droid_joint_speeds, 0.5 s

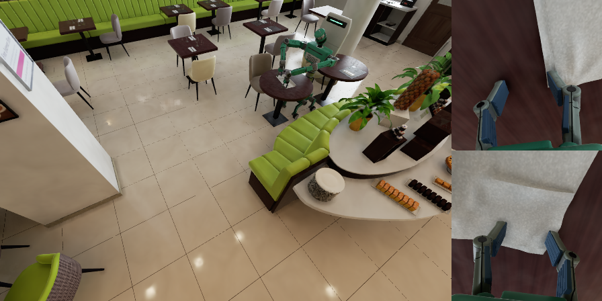R joints 105 21 51 89 -73 -57 -24, 544 -168 769, 0 0 -100, 99 -14 0, 57. L joints 93 1 54 42 -61 -67 -69, 677 115 763, 3 -1 -100, -97 24 -3, 57. Torso joints 239. Base. Camera 2725 1856 2427, -31 -53 -79, -87 49 2

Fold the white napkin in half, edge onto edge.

[-0.01, 0.00, -0.02, 0.01, -0.02, 0.03, 0.03, 0.51, 0.00, 0.00, 0.00, 0.00, 0.00, 0.00, 0.00, 0.51, 0.000, 0.000, 0.000, 0.000]
